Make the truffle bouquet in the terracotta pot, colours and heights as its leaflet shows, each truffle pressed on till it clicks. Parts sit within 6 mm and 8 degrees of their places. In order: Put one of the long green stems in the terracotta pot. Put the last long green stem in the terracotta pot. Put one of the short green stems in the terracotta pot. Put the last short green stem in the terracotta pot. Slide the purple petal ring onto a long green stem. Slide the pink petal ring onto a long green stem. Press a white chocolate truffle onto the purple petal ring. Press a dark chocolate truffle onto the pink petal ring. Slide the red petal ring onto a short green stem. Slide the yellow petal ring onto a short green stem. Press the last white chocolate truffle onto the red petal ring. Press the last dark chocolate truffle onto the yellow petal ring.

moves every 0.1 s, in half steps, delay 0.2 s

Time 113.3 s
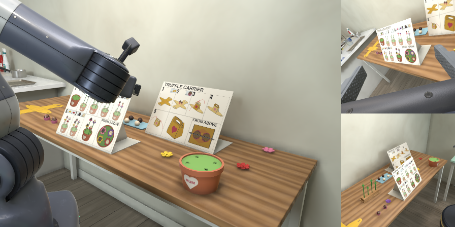C516 R467523417483517597595530511110e408463359

hold
B501502501
B502508505
B503515510
R499500503 B505523515
B507530520
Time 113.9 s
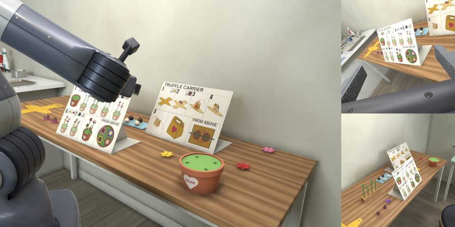C516 R466523421482517597595530512110e407463363

B508537524
B509543528
B511549533
B512554536
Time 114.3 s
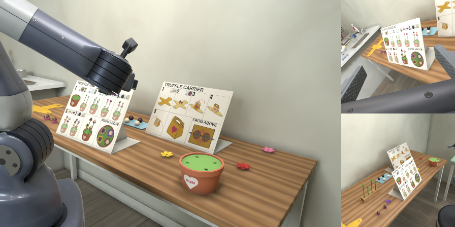C516 R461523437476517596594530518110e406463373

B512559539
B512562541
B513566543
B514568544
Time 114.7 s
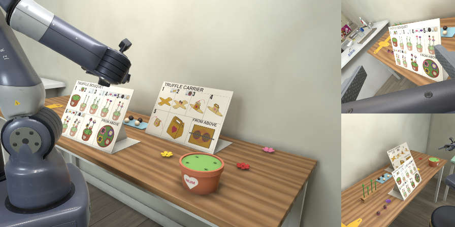C516 R449523467466517592591530528110e402463396

B514568545
B514569546
R500500500 B514568545
B513567544
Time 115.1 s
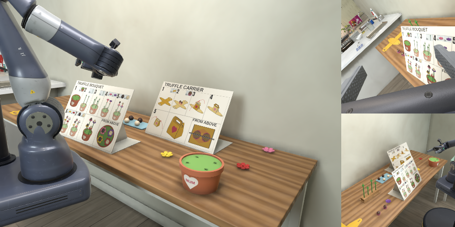C516 R427523505452517586586530542110e390463431

B513565543
B513562541
B512559538
B511554535
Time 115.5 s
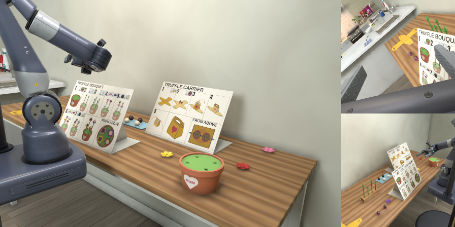C516 R403523535441517579579530553110e377463457

B510549532
B509542528
B508535524
B507529519
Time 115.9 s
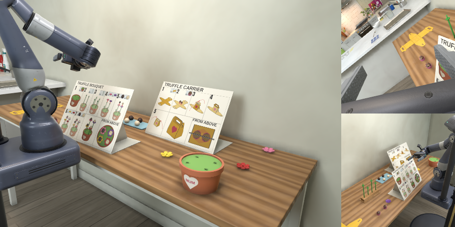C516 R383523556433518572574530560110e365463475

B505522515
B503515510
hold
hold
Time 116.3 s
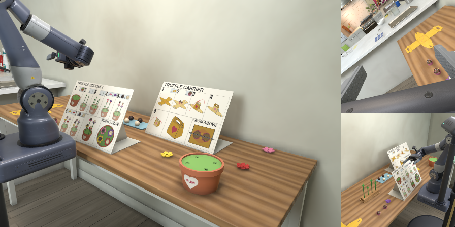C516 R373523564430517569571530564110e359463483

hold
hold
hold
hold
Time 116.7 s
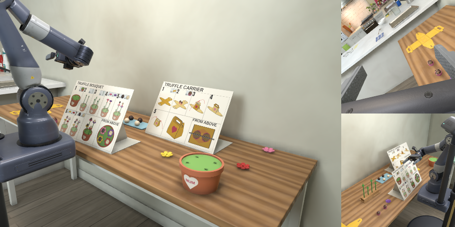C516 R373523564430517569571530564110e358463483

hold
E490498
E467495
E435490
E403486
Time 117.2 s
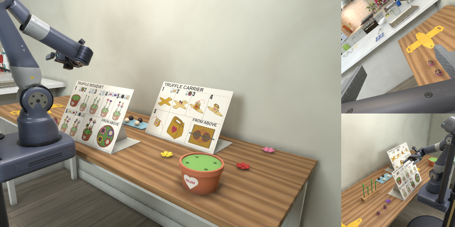C516 R373523564430517569571530564110e358463483

E376482
E359479
E353478
E359479
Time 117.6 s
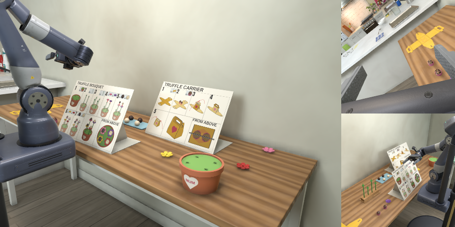C516 R373523564430517569571530564110e358463483

E378482
E406486
E442491
hold
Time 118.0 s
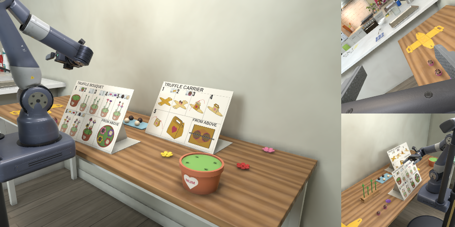C516 R373523564430517569571530564110e358463483

hold
hold
hold
hold
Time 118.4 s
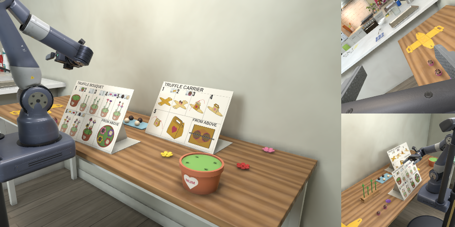C516 R373523564430517569571530564110e358463483

hold
R503504513497502496460
R503512530491502491460
R506522555485504486460
R510528574479506480460
R509532585476506477460
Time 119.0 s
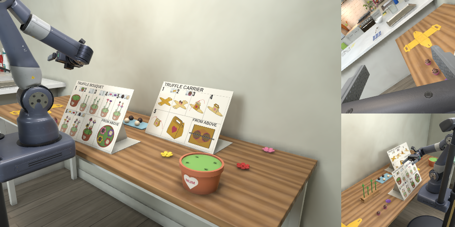C516 R373525569432524569573530562092e362463483

R509534589476508477460
R510534590476510477460
R513532589475508474500
R513532589475508474500
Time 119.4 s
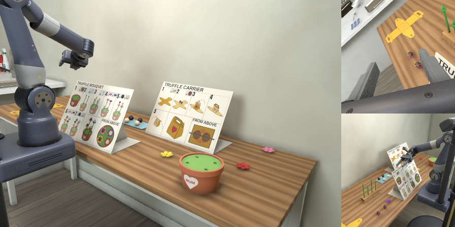C516 R375532588441547566580527553056e371461489

R511532589475508474500
R511532589475508474500
R511530589477508475500
R513530589477508475500
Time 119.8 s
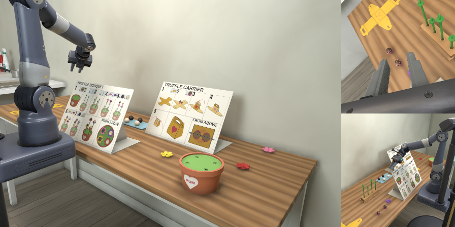C516 R377539608455569557587520544030e378462505

R511530589477508475500
R511530589476508477500
R511530584476508477500
R511532575478508478500
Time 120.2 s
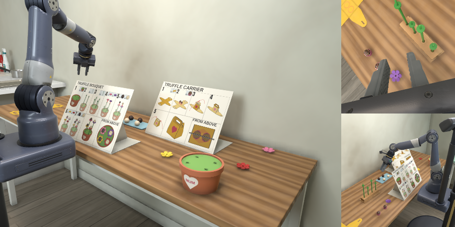C516 R379546628473585545593511536030e380467527

R510534565481506479500
R506534541488504487500
R503530517496502494500
R501514503
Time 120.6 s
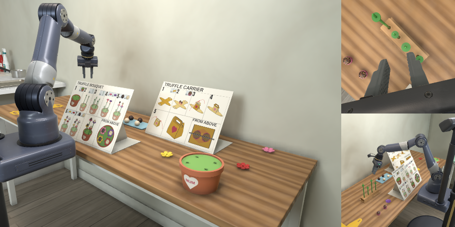C516 R382553643488594532595502530030e379475542

R501504498
hold
hold
hold
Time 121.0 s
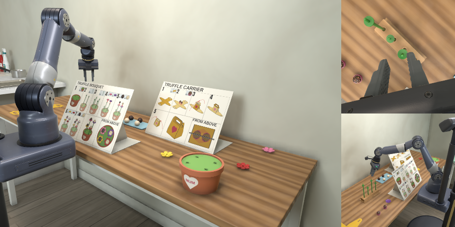C516 R382557645491595531596500530030e379477546

hold
R501496494
hold
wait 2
R503510499
